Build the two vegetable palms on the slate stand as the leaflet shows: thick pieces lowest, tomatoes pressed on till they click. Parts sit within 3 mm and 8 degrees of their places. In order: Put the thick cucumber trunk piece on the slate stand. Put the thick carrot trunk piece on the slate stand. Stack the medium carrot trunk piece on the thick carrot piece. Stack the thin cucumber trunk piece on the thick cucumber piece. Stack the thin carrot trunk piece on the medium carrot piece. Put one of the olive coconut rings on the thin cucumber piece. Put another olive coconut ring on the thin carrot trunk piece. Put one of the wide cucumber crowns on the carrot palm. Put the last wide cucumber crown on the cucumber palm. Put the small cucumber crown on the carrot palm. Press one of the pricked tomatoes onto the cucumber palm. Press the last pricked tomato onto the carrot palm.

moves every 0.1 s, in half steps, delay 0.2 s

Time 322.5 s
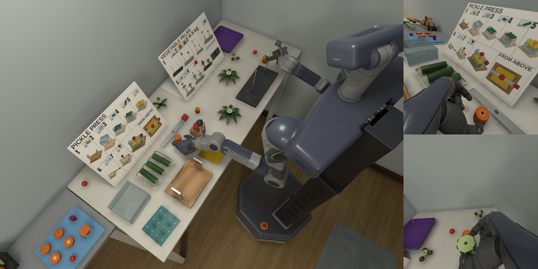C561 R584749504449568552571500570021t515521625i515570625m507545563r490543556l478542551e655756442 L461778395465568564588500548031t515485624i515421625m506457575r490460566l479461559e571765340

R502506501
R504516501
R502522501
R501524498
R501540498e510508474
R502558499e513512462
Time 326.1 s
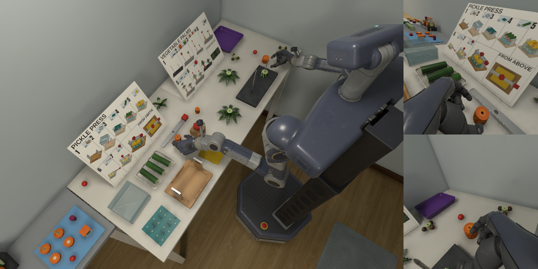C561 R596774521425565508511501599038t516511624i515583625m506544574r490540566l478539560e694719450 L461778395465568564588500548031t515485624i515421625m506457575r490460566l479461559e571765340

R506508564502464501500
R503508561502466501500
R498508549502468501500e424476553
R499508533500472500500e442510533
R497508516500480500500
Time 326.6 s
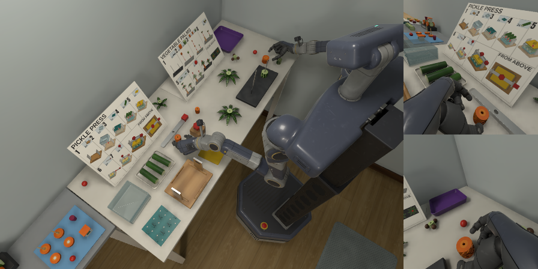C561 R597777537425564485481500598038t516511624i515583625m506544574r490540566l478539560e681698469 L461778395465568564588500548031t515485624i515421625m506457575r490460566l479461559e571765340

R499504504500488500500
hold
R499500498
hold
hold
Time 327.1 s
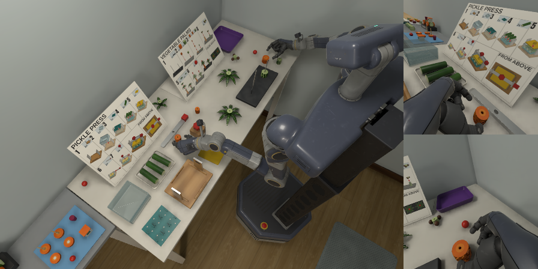C561 R597779540428564475467500595038t516511624i515583625m506544574r490540566l478539560e671700474 L462778395465568564588500548031t515485624i515421625m506457575r490460566l479461559e571765340

R489506495e501516496
R478516489e499528496
R474524488
R474528488t500504500i500495500
R483524493t500505500
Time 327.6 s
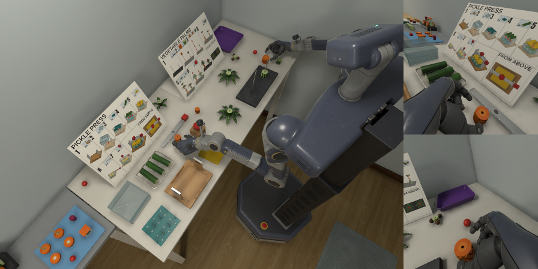C561 R593782539428564475468500595038t516511624i515583625m506544574r490540566l478539560e671705474 L462778395465568564588500548031t515485624i515421625m506457575r490460566l479461559e571765340

R493518496i500495500
Rt500504500i500495500
Rt500504500i500495500
R501498498i500495500
Rt500504500i500496500
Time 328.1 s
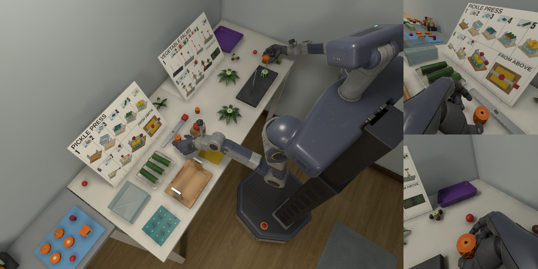C561 R591787538428564475468500595027t516517624i515575625m506544574r490540566l478539560e669708474 L462778395465568564588500548031t515485624i515421625m506457575r490460566l479461559e571765340

Rt500504500i500496500
Rt499504500i499500500
Ri500497499m500500499r500500499
Rt500507499i501492499m500500497r500500497l501501498
Ri501491498l501501497
Rt501509498i501490498m500500497r500500497
Rm500500497r500500497l501500498e490492507
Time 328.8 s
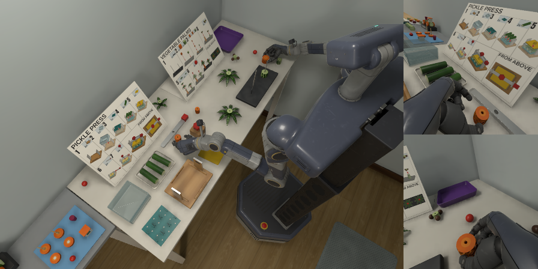C561 R591787538428564475468500595022t515520625i515571625m507544572r490540564l479540558e669709474 L461778395465568564588500548031t515485624i515421625m506457575r490460566l479461559e571765340

Rm500500497r500500497l500500498e487486509
R501490498m500500497r500500497l500500498
R499478496
R496458486m500500497r500501497l500501498
R487436471499500502500
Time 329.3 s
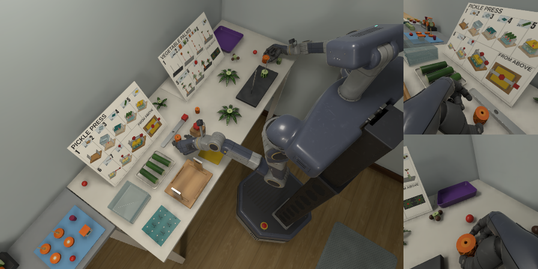C561 R591786538428564475468500595022t516520624i515571625m507544568r490540560l479540555e667706475 L461778395465568564588500548031t515485624i515421625m506457575r490460566l479461559e571765340

R479422457t500509499m500500497l500501498
R472416444499500502500m500500497r499501498l500501498
R470416437
R469420433
R466424430499498502500m500501499r500502499
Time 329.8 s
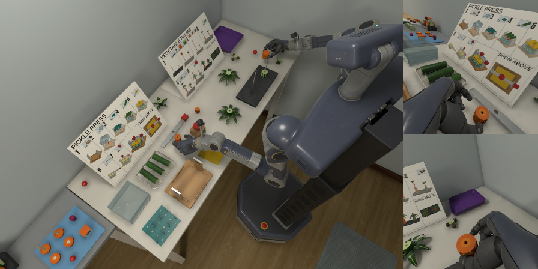C561 R585765527427563475468500595022t515520624i515571625m507544563r490541557l478541552e678689472 L462778395465568564588500548031t515485624i515421625m506457575r490460566l479461559e571765340

R467428428
R466430423
R465432421499498502500
R465438419
R464444415500498500500
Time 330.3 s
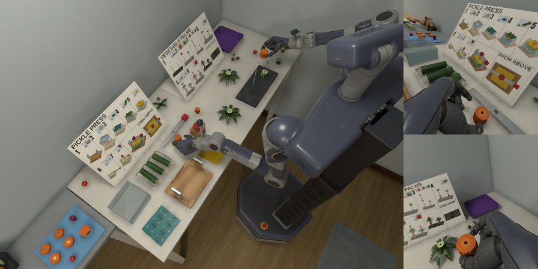C561 R576745507426563475468500595022t515520624i515571625m507545562r490543556l478542551e683676466 L461778395465568564588500548031t515485624i515421625m506457575r490460566l479461559e571765340

R463448412
R464454410500498500500e505502497
R466466409501496498500e501518504
R467478411501496498500e494524513
R474490430
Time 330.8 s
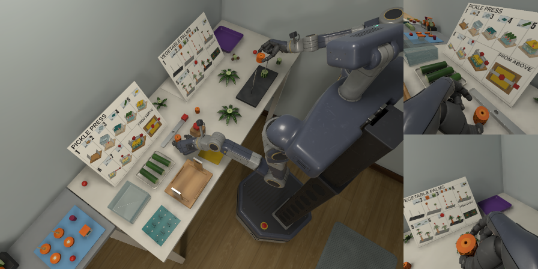C561 R566732483427564474466500594022t515520624i515571625m507545562r490543556l478542551e685674464 L461778395465568564588500548031t515485624i515421625m506457575r490460566l479461559e571765340

R482500453500498500500
R491504474
R496500491500498500500
hold
hold
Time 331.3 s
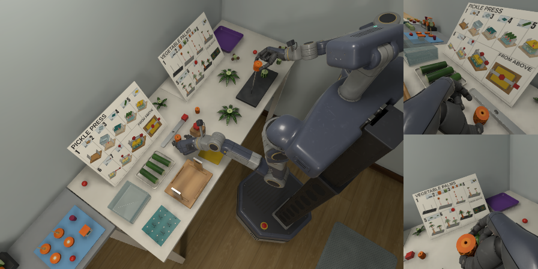C561 R562732472428564473465500594022t515520624i515571625m507545562r490543556l478542551e683680467 L461778395465568564588500548031t515485624i515421625m506457575r490460566l479461559e571765340

hold
hold
R499508498 L493510508
R498516499 L488522519
R498520499 L485530525
R499524498 L485534523t500496500i500504500
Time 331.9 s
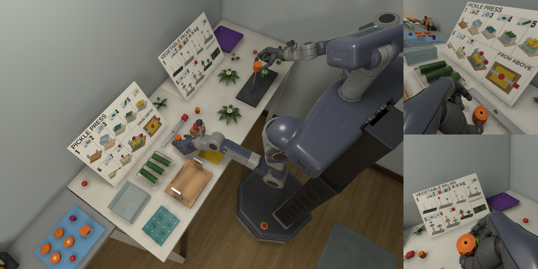C561 R562734472428564473464500593022t515520624i515571625m507545562r490543556l478542551e683682467 L460780398465568564588500548031t515485624i515421625m506457575r490460566l479461559e569765340

R501536498 L492530514t500495500i500505500
R501550498e499556502 L499522504i500505500e498500499
R502564499 Lt500496500i500505500
R501574498 L501502498t500496500i500505500
R501582498 Lt500496500i500505500
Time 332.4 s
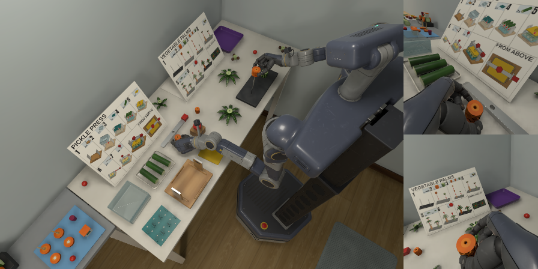C561 R561746472428564473464500593022t515520624i515571625m507545562r490543556l478542551e683696467 L458787401465568564588500548023t515480624i515427625m506457575r490460566l479461559e566765340

R501584498t502509498i501492499 L501500498t500496500i500505500
R501582498e497574476 Lt500496500i500505500
R501582496e495566474 Lt499500500i500501500
R501580498 Lt500496499i501505499m500500499
R501574498 Lt500491498i501509498m500500497r500500497l500500497
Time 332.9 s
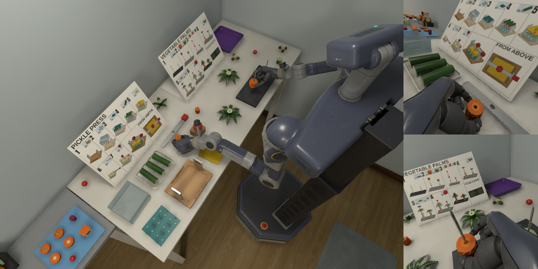C561 R561769472428564472464500593022t516521624i515571625m507545562r490543556l478542551e684719461 L458787401465568564588500548017t515476625i515431626m506457575r490460566l479461559e566765340

R501554498501502498500 Ll501500497
R501534498t500507499i500494499 Lt500491498i500509498m500500497r500500497
R501516498t500502500i500498500 Lm500500497r500500497l501499498
R501506498t500499500i500501500 Lt501491498i501509498m500500497l500500498
Rt500498500i500502500 Lm500500497r500500497l500500498
